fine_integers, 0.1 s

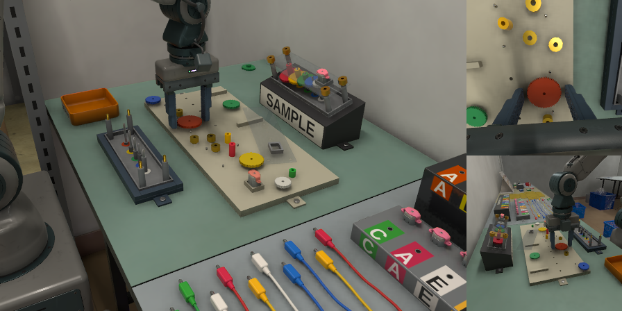R 437 66 849, 0 0 -100, -100 0 0, 59. Camera 112 -695 1275, 41 74 -53, 88 -48 1
43728,6584,84918,22200,-22195,-13,5942

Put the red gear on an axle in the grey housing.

43711,6494,84910,22199,-22200,-14,1942
